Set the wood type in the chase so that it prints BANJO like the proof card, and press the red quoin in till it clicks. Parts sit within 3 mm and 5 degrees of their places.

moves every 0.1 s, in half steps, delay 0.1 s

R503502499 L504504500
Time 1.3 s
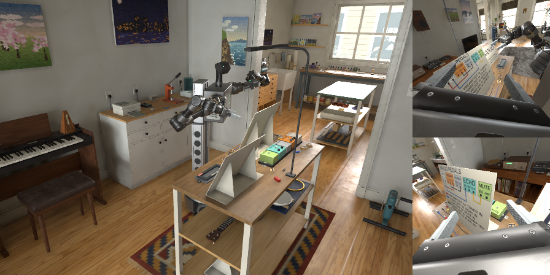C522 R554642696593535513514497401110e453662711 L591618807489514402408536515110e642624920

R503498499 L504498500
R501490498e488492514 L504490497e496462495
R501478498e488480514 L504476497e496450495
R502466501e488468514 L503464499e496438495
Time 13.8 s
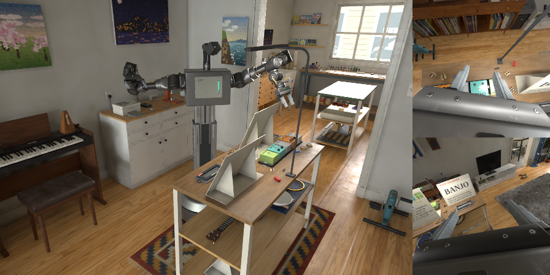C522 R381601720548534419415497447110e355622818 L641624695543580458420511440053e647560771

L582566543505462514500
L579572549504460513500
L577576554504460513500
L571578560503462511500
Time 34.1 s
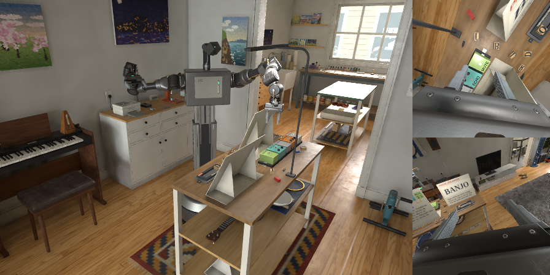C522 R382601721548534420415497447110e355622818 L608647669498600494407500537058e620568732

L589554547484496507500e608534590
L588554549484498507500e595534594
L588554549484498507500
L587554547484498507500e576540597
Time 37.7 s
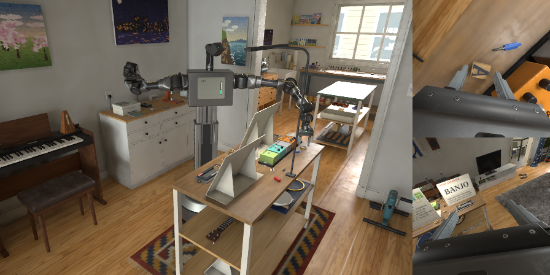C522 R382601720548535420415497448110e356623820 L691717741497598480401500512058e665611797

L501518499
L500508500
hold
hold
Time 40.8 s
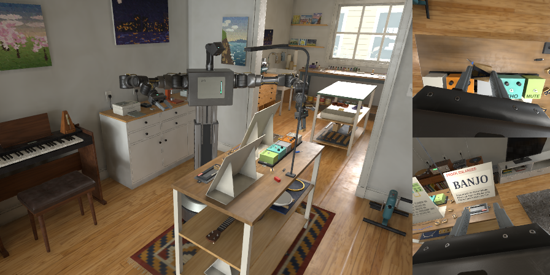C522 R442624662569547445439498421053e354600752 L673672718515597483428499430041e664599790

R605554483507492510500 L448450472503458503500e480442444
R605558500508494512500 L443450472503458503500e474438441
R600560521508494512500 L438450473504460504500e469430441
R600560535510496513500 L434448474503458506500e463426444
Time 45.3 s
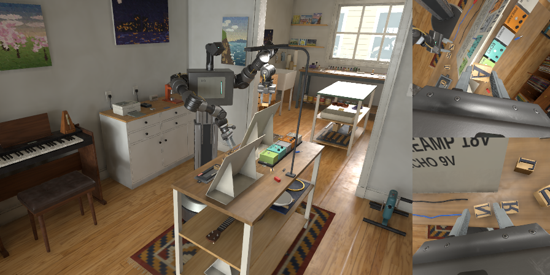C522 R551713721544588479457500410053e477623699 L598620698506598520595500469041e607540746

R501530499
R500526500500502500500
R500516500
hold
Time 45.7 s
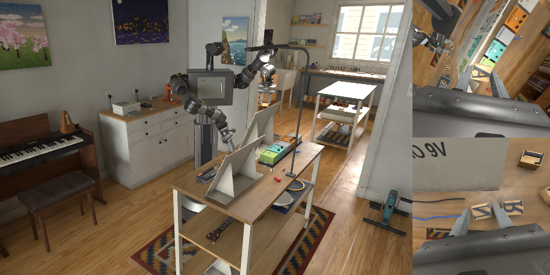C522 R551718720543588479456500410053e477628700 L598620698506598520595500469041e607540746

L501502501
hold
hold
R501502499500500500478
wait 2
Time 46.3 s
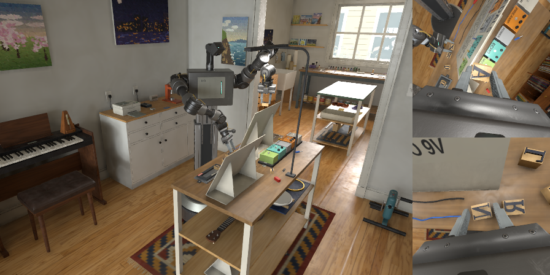C522 R551719720543588479456500410053e477629700 L598620698506598520595500469041e607540746

hold
hold
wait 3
R500498500 L500498500
R500486500e500478497 L500486500e497480503
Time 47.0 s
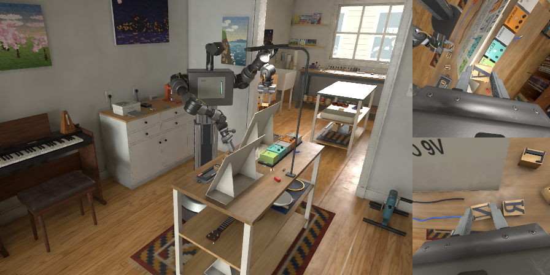C522 R551719720543588479456500410041e477628700 L598620698506598520595500469041e607540746

R500468500e500460497 L500468500e498462504
R500452500e500446497 L500452500e497450503
R500446503e500442497 L500446503e494446506
R500450500e500444497 L499450501e494448506
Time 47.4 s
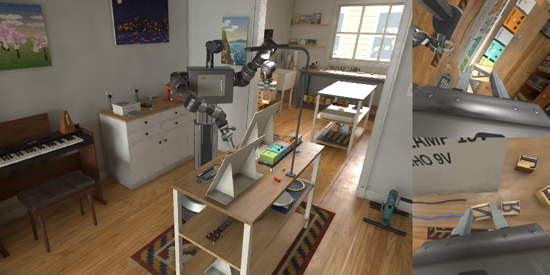C522 R551713720543588479456500410041e477622700 L598614698506598520595500469041e607534746

R500454500e500448497 L500454500e497450503
R500462500e500454500 L501462499e500454500
R500474500e499464501 L501476499e506462500
Re500480500
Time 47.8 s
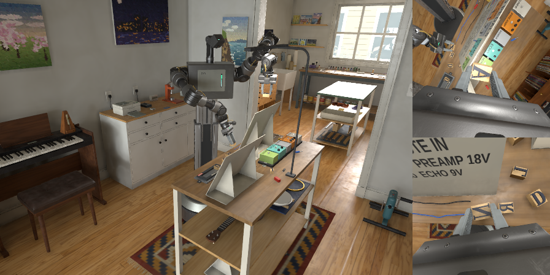C522 R551703720543588479456500410041e477612700 L598604698506598520595500469041e606524746

hold
hold
hold
hold
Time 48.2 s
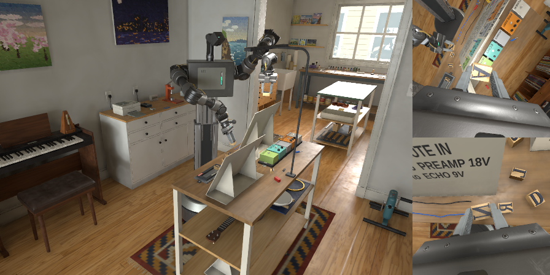C522 R551701720543588479456500410041e477611700 L598603698506598520595500468041e607522746

hold
B500500497
B500500490
B500500480
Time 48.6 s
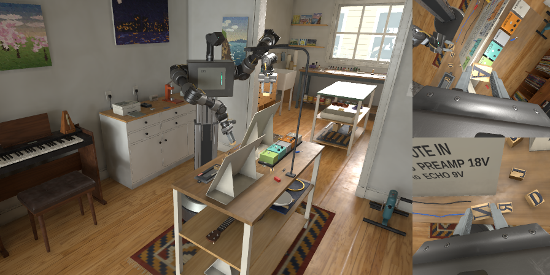C522 R550701720543588478456500410041e477611700 L598603698506598520595500468041e607522746

B500500471
B500500463
L496500499 B500500456
R499502499 B500500449
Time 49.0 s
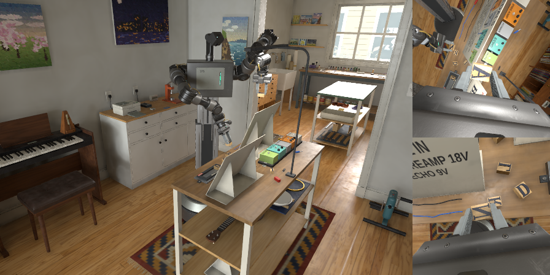C522 R541701716541588474447500415041e467610703 L586603689508598519591500459041e601522737

L497502500 B500500442
B499500436
R497502501 L498502499 B499500431
R497502501 B499500426
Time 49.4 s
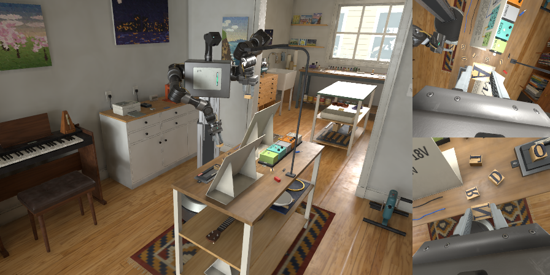C522 R523701710536588467433500426041e449610711 L562603676512598517582500443041e586522721

B499500423
L497502501 B499500421
B499500419
B499500419
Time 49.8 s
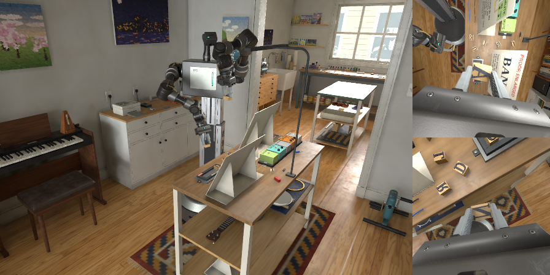C522 R498701709527588460417500444041e426611726 L527603666515598514566500425041e562522705

B499500421
B499500422
B499499424
B499499427
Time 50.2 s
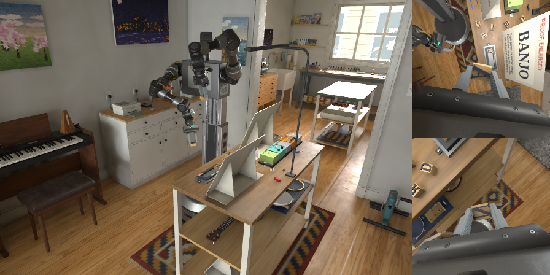C522 R473701713516588455406500466041e408611748 L491603664518598510546500411041e534522694

B499499431
B499499437
L510500501 B499499443
B499499451
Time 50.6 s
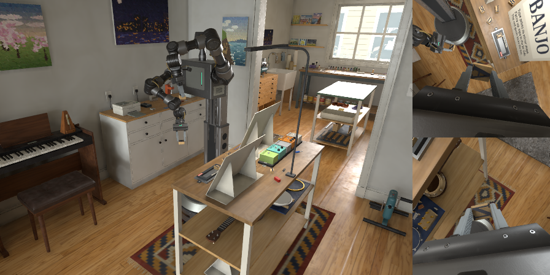C522 R454702721508587452401501484041e397611769 L462603669521598506529500404041e509522689

B499499458
L540502489 B498499465
R521500492 L530502490 B498499474
B499499482
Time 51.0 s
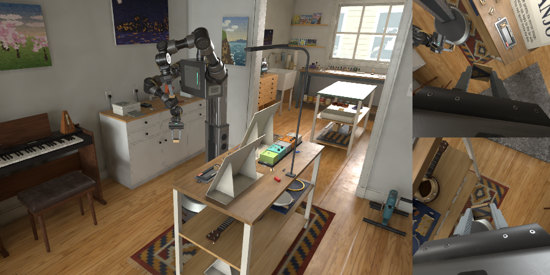C522 R444701728501587451400500498041e396611781 L445603676520598503515500401041e498521687

L496502501 B500499490
R490504503 B502499501
B507499515
B514499531
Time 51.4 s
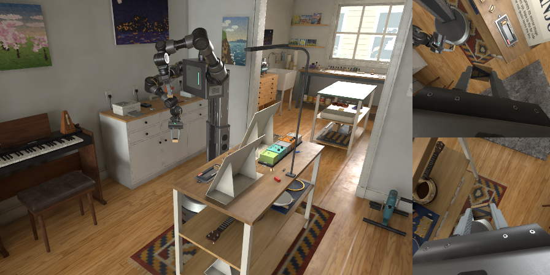C522 R441701729500587452400500500041e394611786 L442602677521598503513500401041e492522688

L506504494 B521500547
R510504491 L514506485501498502500 B527501561
R517502487 B532501572
L524504489 B536502580
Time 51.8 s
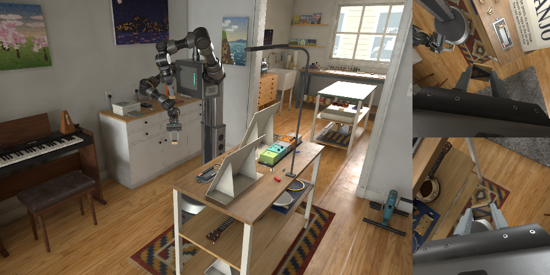C522 R441702720505587451400501491041e391611769 L446602668521598504523499403041e500521682

L516502497 B538503585
B539504586
B538504582
B535504577
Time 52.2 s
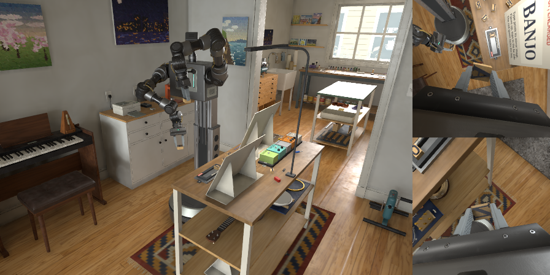C522 R453702697515588454405500469041e391611735 L470603648518598509544500410041e517522674

B532504572
B528503558
B523503544
L486492517 B516502530
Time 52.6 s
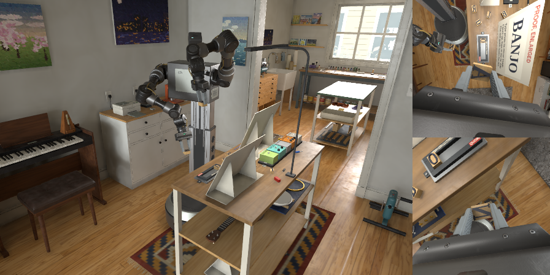C522 R467702678524588459414500449041e393611706 L495604633516598514563501422041e527522670

R503496511 B508502515
L511500505
hold
hold
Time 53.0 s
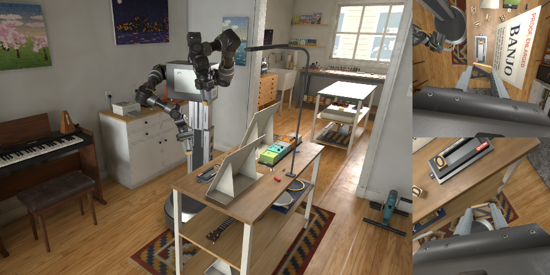C522 R470701677526588459416500445041e396611697 L500603633515598513566500425041e532522670

R494504498
hold
hold
hold
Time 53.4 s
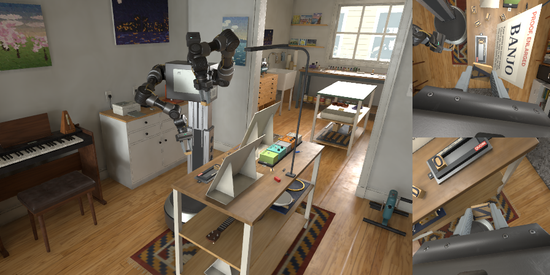C522 R469702676526587459416500446041e396611697 L498603633516598513566500425041e531522670

hold
hold
hold
L498504501 B500500500
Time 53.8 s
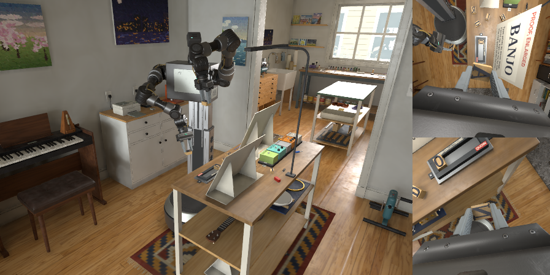C522 R470702676526588459416500446041e396611697 L499603633515598513566500425041e531522670

L501518502
L504538501500498500500
L506566500500496500500
L507590498500494500500
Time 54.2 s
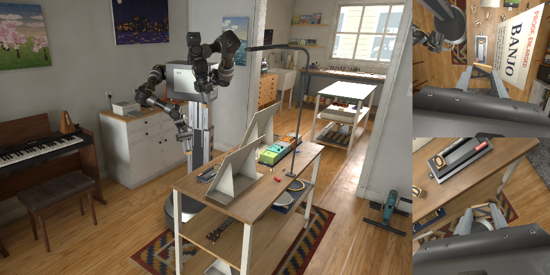C522 R469701677526587459416500446041e396611697 L499606633515598513566500425041e532524668

L506608500500494500500
L508616500500494500500
L508620502499494502500
L508618502499494502500
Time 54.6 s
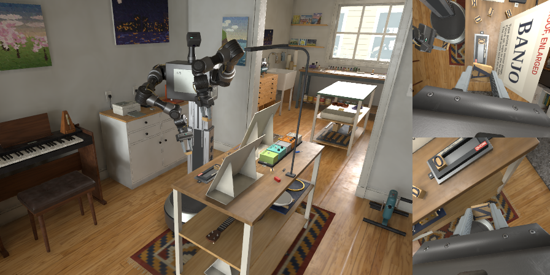C522 R470702676526588459416500446041e396611697 L500629633515598514569500428041e536535659

L508620502499494502500e518588457
L506618502500494500500e515592461
L506618500500492500500e509588467
L506620500500492500500e508594471
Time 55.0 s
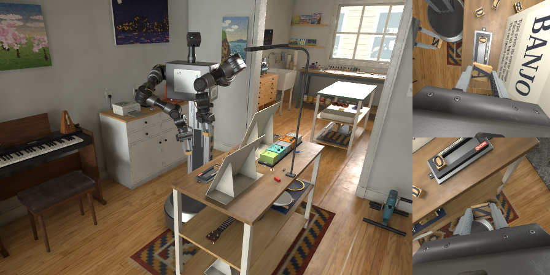C522 R470701676526588459416500446041e396611697 L501650634514598515572500431041e539553650

L508620502498494501500
L508618502498494501500e503594482
L508618502500494500500e502596486
L508620502500494500500e499592489
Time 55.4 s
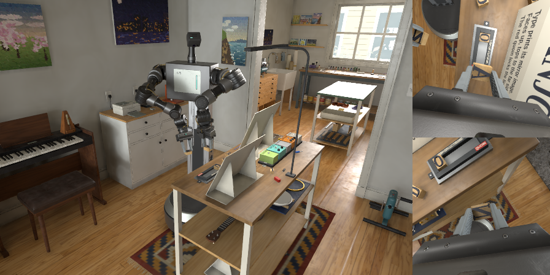C522 R470702676526588459416500446041e396611697 L503677634513598516576500435041e539572645

L506620502498494499500e495594496
L506614502498494501500e496590499
L504602501
L504586501499498502500
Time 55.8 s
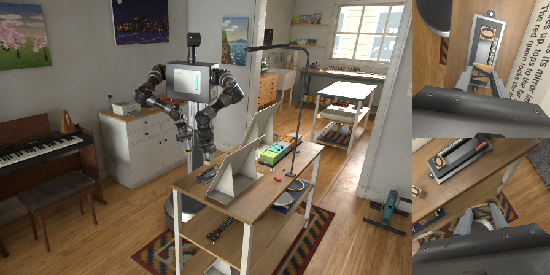C522 R470701676526588459416500446041e396611697 L504700634513598516579500438041e538593644

L502566501500498500500
L500546500
L499524498
L500510500
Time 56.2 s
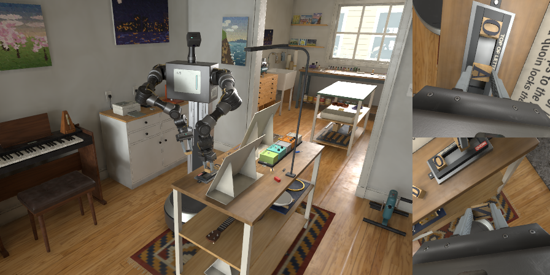C522 R470702676526588459416500446041e396611697 L505712634513598517579500439041e535603645

L500502500
hold
hold
hold
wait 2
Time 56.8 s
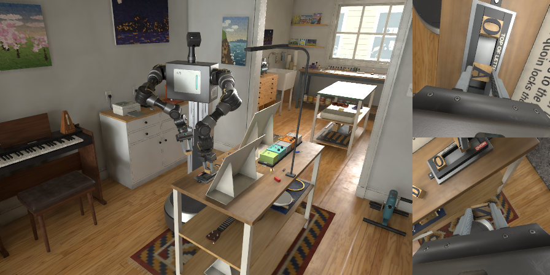C522 R470701676526588459416500446041e396611697 L505713634513598516579500439041e535604645

hold
L502506501
L502510501
L502512501
L502512501498500499500
L502512501
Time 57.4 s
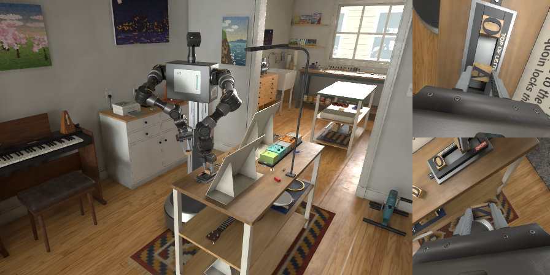C522 R470701676526588459416500446041e396611697 L505714634513598516579500439041e535605645

L499512502
L500512500
L500512500
L500512500
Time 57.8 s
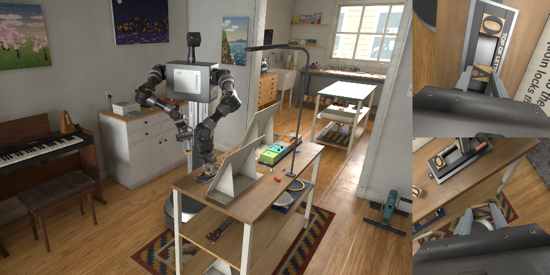C522 R470701676526588459416500446041e396611697 L505716634513598516579499439041e535606645

L500512500
hold
hold
L500504500500500500517
hold
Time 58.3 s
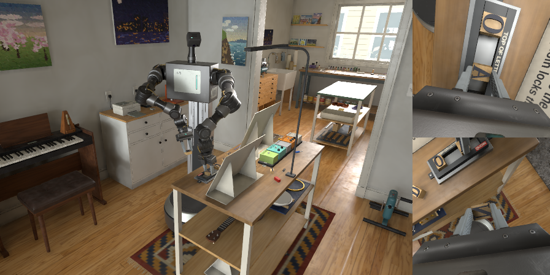C522 R470701676526588459416500446041e396611697 L505717634513598516579500439041e534607646

hold
hold
hold
hold
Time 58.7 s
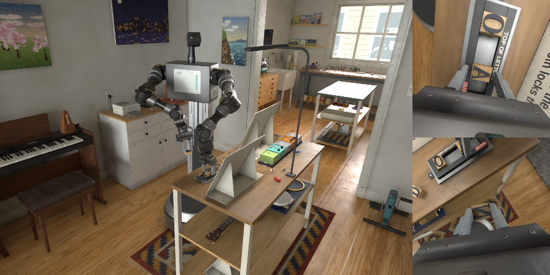C522 R470701676526588459416500446041e396611697 L505717634513598516579500439058e534607646

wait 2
L500486500
L502468499
L507442496495500505500e541446495
L514426494489500511500e571430499
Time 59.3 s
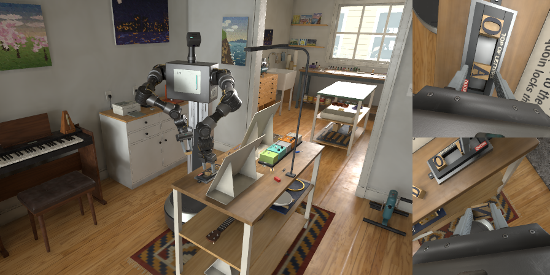C522 R470702676526588459416500446041e396611697 L505713634512598516579500439058e535605645

L525432490481500518500
L534450489475500524500
L539462486472500528500
L538466483471500529500
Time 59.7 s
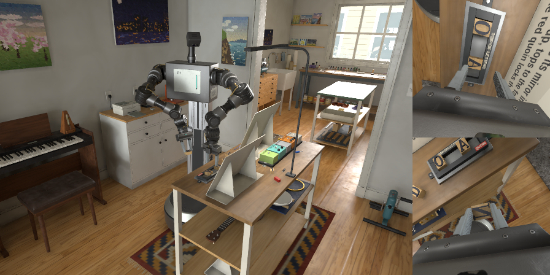C522 R469701676526588459416500446041e396611697 L509701632502600503579501439058e553594647

L537466485471500529500
L541462486469502529500
L550454491470504527500
L559446495468508525500
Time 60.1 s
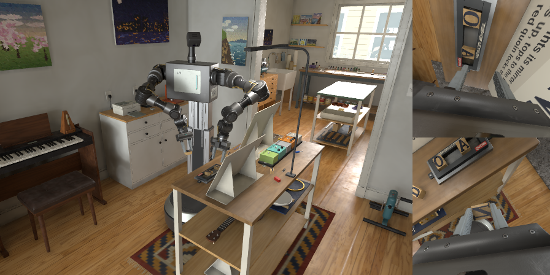C522 R470702676526588459416500446041e396611697 L518692629479596481578504437058e579592657

L572436503471514521500
L582430512473520515500
L585428521478524506500
L585430530482528499500
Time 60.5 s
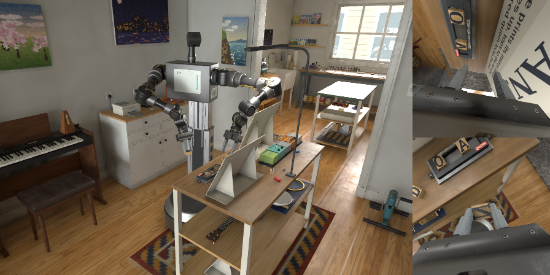C522 R470702676526588459416500446041e396611697 L531681630465588467572502430058e604590678

L584430533485532494500
L583432537486532490500e551514616
L585432538487532486500e541524609
L585434540487532486500e531524600
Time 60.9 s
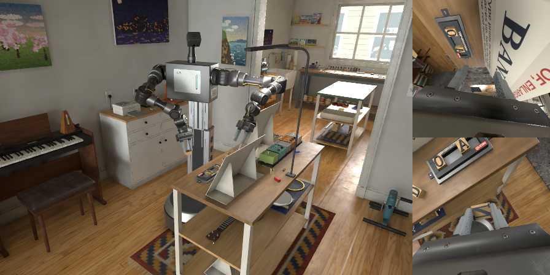C522 R470702676526588459416500446041e396611697 L551664637461585464553489416058e618591703

L586436540487534488500
L588436541487534488500
L590444541487532488500
L593456546489530489500e509488575
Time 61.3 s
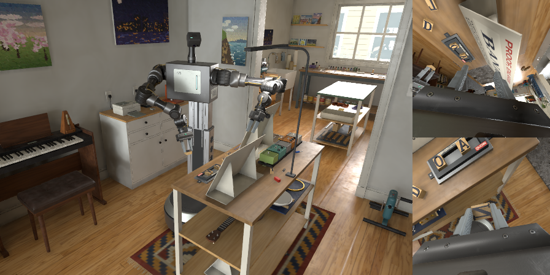C522 R470701676526588459416500446041e396611697 L568650645459584464531476408058e623595723

L596478551492528490500e508466571
L597502554495526488500
L591538554501518488500
L580568549506512487500
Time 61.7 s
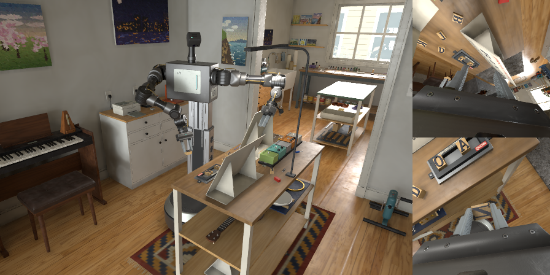C522 R470701676526588459416500446041e396611697 L588646655459585467511468406058e625591737

L565590534511508484500
L554600521513508483500
L543602503515508481500e501502452
L535602493516508479500
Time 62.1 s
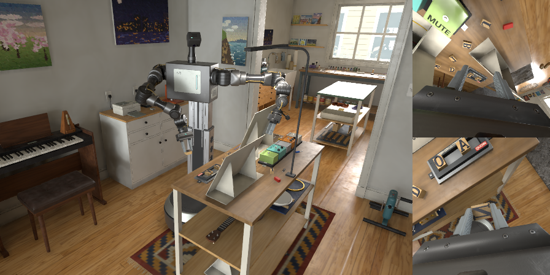C522 R470701677526588459416500446041e396611697 L601664662466591476502475403058e625589740

L524598480516508478500
L518594474516508478500
L513590466514510479500
L512586464512510478500
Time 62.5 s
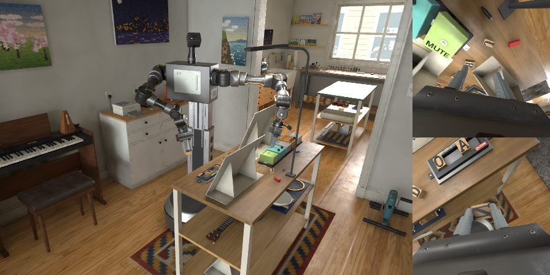C522 R470701676526588459416500446041e396611697 L606683658479597488493486401058e624590724

L510584463513510477500
L508584465513510477500
L507582469510510480500
L507576475508508486500
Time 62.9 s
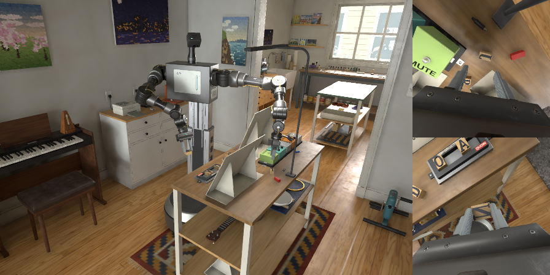C522 R470701676526588459416500446041e396611697 L607700650493600498484497401058e618592702

L504560486505504491500
L502544494501502496500e480510468
L500524500e491502487
Le499498498
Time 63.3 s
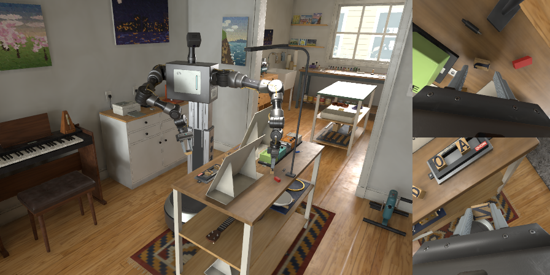C522 R470701676526588459416500446041e396611697 L608712647498600501481501402058e611596689

hold
hold
hold
L500512500
L502524501
